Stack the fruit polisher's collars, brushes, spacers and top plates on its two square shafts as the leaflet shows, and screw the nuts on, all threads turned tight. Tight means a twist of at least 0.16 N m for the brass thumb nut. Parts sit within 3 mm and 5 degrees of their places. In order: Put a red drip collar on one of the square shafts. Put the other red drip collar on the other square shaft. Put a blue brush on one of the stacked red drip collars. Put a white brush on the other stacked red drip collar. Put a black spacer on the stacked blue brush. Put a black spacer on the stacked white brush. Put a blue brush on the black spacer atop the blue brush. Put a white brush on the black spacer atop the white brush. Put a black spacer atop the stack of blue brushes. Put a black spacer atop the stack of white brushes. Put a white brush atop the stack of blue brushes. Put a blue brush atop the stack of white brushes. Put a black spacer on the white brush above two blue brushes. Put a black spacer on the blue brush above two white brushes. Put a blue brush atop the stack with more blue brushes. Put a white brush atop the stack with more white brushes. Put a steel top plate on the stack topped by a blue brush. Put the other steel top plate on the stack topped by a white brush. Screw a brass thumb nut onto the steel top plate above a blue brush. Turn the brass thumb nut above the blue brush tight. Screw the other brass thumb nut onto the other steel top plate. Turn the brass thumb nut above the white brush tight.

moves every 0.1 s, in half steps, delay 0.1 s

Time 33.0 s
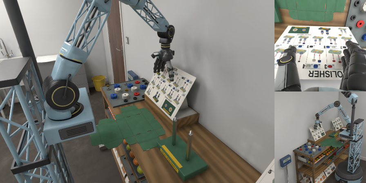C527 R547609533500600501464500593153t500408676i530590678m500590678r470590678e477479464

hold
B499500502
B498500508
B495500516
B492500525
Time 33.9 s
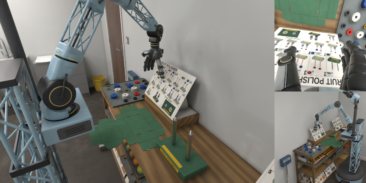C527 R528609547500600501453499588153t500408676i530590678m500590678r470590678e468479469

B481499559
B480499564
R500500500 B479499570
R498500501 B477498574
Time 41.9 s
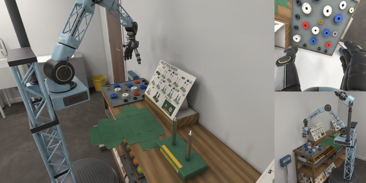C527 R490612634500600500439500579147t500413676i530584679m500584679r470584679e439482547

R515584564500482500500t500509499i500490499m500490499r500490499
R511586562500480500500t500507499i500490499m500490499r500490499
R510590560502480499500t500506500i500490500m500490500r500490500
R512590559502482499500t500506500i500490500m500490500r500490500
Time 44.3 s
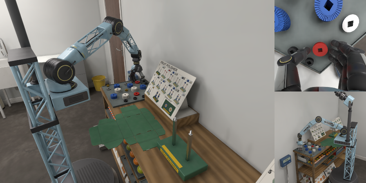C527 R496675663500600500416500554063t500455676i530542678m500541678r470541678e460533581

Rm500501500
hold
Rr500501500
Rt500503500i500497500m500498500r500498500
Rt500506500i500494500m500494500r500494500
Rt500509500i500491500m500491500r500491500
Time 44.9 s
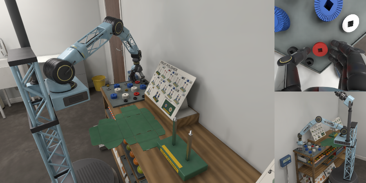C527 R496675663499600500416499554062t500456676i530541678m500541678r470541678e460533581

Rt500507500i500494500m500494500r500494500
Rt500504500i500498500m500499500r500499500
Rt500508499i500497500m500497500r500497500
Rt500510498i500495499m500495499r500495499
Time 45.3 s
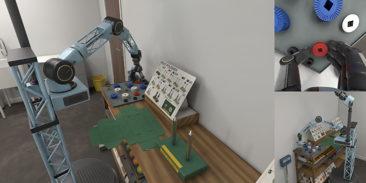C527 R496675663500600500416500554050t500462676i530535678m500535678r470535678e460533581

hold
Rt500509498i500495499m500493499r500495499
R501502497i500497500m500492499r500497500
R501494497i500497500
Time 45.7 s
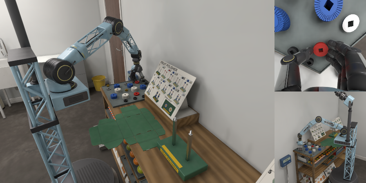C527 R496676663500600500416500554047t500466675i530530677m500536677r470530677e460533581

R500480496m500490499r500498500
R502464482500502500500
R507452452500506500500
R513448425500508500500
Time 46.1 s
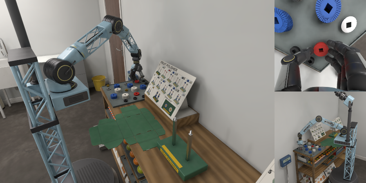C527 R496672661500600500416500554046t500467675i530528677m500536678r470528677e460529579

R517450408500510500500e497422447
R515454402500510500500e496426443
R516458399498510501500
R517460397498510501500
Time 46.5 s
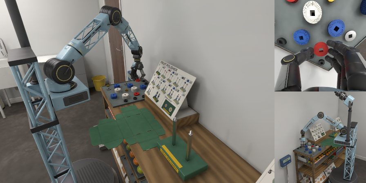C527 R499662643501600501420500560046t500467675i530528677m500536678r470528677e459513568

R519462397498510501500
R519464397498510501500t500507499i500499500m500488498r500499500
R519464397498510501500
R519466397498510501500
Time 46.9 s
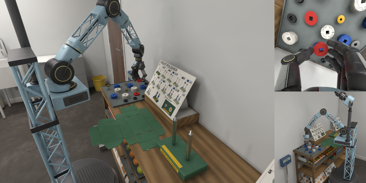C527 R503654621501600501424500565046t500467675i530528677m500536678r470528677e459500554

R518466395498510501500
R521468396498510501500
R521468396498510501500t500509498i500499500r500499500
R521468396498510501500
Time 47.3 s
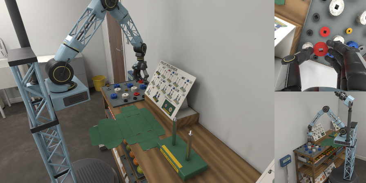C527 R508646597501600500430500571046t500467676i530527677m500536679r470527677e458488536

R521468396498510501500
R521470396498510501500
R521470396500510500500
R521470396500510500500t500507498e484472446
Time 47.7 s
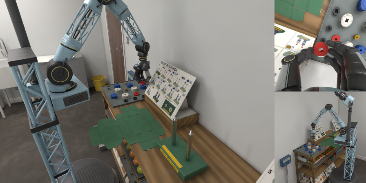C527 R512640577500600500435500576046t500467676i530526677m500536679r470527677e456483526

R521470396498510501500t500506499m500489498
R522472398498510501500
R524474397498510501500m500488498
R523472395500510500500i500501500r500501500
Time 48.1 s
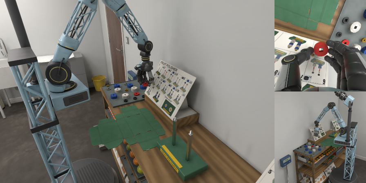C527 R517633552500600500441500581046t500467676i530526677m500536679r470526677e452476511

R523472395500510500500m500489498
R523472395498510501500t500506499m500491498r500501501
R524474397498510501500m500489498
R524474397498510501500
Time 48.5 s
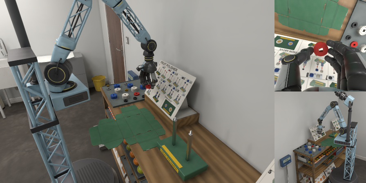C527 R522627530500600500447500585046t500466676i530527677m500536679r470528677e449472500

R523474395500510500500
R525474396500510500500m500491498
R525476396500512500500t500506499
R525476396498510501500t500505499
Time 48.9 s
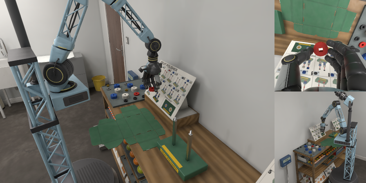C527 R527622510500600501453500588046t500466676i530527677m500536679r470528678e447471493

R525476396498510501500
R525476396498510501500i500501501m500492498r500501500
R525478396499510498500
R527478394499510498500
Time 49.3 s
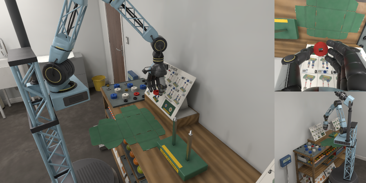C527 R533617485500600500461500592047t500466676i530528677m500536679r470528678e446471483

R525478396500510500500m500491498
R528480396498510501500
R529482393498510501500
R528484396500510500500
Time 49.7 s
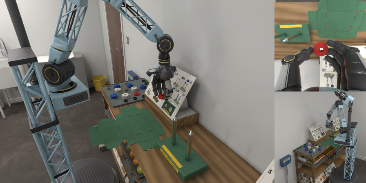C527 R539612463500600500467500595047t500466676i530528678m500536679r470529678e449473475

R528486396499510498500
R528490399499510498500e522520471
R524496408499510498500e525522472
R522504427
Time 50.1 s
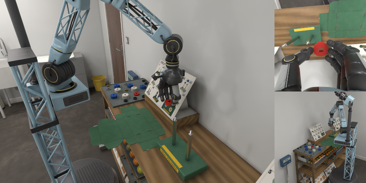C527 R544610443500600501474499596047t500466676i530528678m500536679r470529678e452476470

R514510451498504501500
R506512477
R503508493499500498500
hold
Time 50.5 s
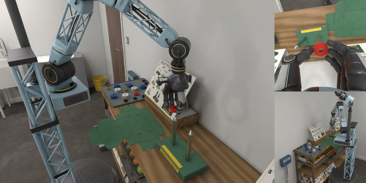C527 R548612432499600500477500597047t500466676i530528678m500536679r470529678e456480465

hold
hold
R501510502
R502520499
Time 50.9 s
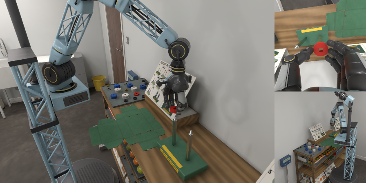C527 R548612432500600500477500597047t500466676i530528678m500536679r470529678e456480465

R503530498
R505534497
R503534498501502502500
R502532499
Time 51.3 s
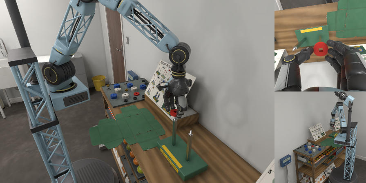C527 R548617431500600500477500597047t500466676i530528678m500536679r470529678e459482464

R500532500
R498528501
R498522501
R500522500499498498500
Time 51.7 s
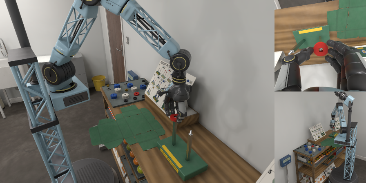C527 R548624431499600501478499597047t500466676i530528678m500536679r470529678e462485462

R502526499499494498500
R502532499500488500500
R500538500502480499500
R500542500502478499500
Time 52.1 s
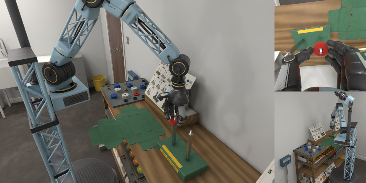C527 R549630431499600500473499596047t500466676i530528678m500536679r470529678e465487461

R499542498501486494500
R497546499503496491500
R494548499509502480500r500499500
R494546499511504469500t500506498i500499499m500489498
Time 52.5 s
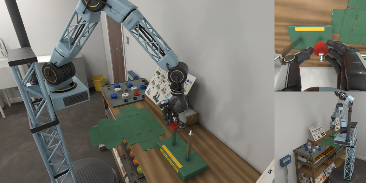C527 R549638431503600502464499593047t500466676i530528678m500536678r470529678e466490456

R494540499513504468500e468500440
R494532499510502472500
R494532499509500473500t500508499i500499500
R494534499510498475500t500509498m500489498r500499499
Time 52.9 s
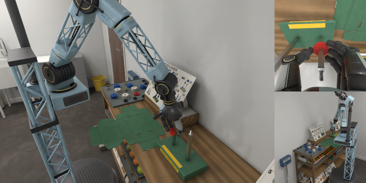C527 R548648431525596510466499594047t500466676i530527677m500535678r470528678e459492441

R494536499511500476500t500510498i500499500r500498499
R497540499508500483500t500509498
R497542499
R498544501
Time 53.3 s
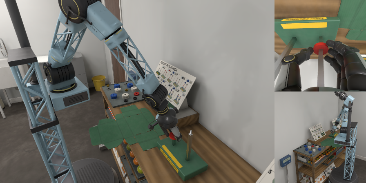C527 R548654431537592515466499594046t500466676i530527677m500536678r470526677e454497427

R499544503t500507498m500490498r500501500e510534467
R498536501e507530474
R500524500i500501500m500489497e506520484
R498512501
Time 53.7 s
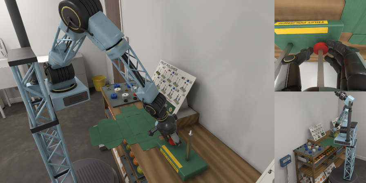C527 R548663431538591515465499594047t500466676i530526677m500536679r470527677e456504420

R498506501i500499500
Rt500509498m500488498r500499500
hold
Rt500508498m500489498
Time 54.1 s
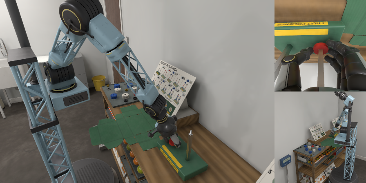C527 R548664431538591515466499594046t500466676i530527677m500535678r470526677e457505420

R498502501t500504499m500495499
Rt500499500i500501500m500500499r500501500
Rm500501500r500502500
R498500501t500499500
R500490500498500501500t500499500i500502500m500501500r500502500
R501476502497500507500t500498500i500504500m500502500r500503500
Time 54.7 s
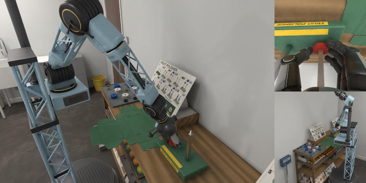C527 R548664431538591515465499594050t500464676i530527677m500537678r470528677e457505420

R502468503494500513500t500494500i500508501m500506500r500507501
R504466502491500523500t500492500i500512501m500508500r500512501e533464584
R506464501488498529500i500511501m500506500r500511501e540470591
R510458501487500535500m500502500e545476595
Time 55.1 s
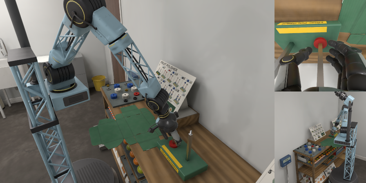C527 R547659431531594513465498594059t500460676i530534677m500542678r470534678e459499429

R509452503483500540500m500499500e550482599
R510448505483500540500i500502500m500498500e547488596
R508442502486500533500m500498500r500501500
R504418500490500521500
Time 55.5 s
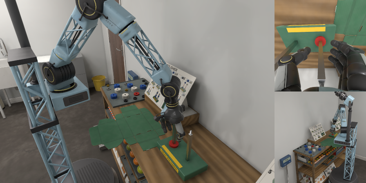C527 R548649431506600504465498594064t500456676i530541678m500543678r470541678e467495448

R500398500495502510500
R493390512498506504500
R486396526499514503500
R471420554499520503500
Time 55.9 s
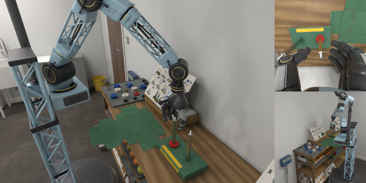C527 R547628432500600501468499595063t500456676i530542678m500543678r470542678e459484456

R459450581500522500500
R452476600500524500500
R450492604501526502500
R453504604499524503500
